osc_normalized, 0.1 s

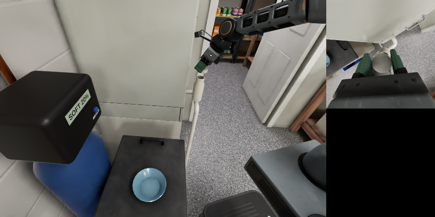R 571 230 282, 33 35 -88, 73 -68 0, 48. Camera -40 587 592, 74 -22 -64, -27 -96 2

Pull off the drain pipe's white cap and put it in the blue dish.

[-0.110, 0.036, 0.020, 0.001, -0.001, 0.017, 0.20]
